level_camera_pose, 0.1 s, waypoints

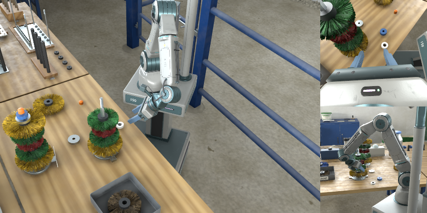R -72 1002 1098, -69 71 16, 22 -1 97, 59. Base. Camera 1944, 3 65 76, 100 -5 0
R482750524431571516522499597059 B500500500

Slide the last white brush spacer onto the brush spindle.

R473768539432571518525499597059 B501500500
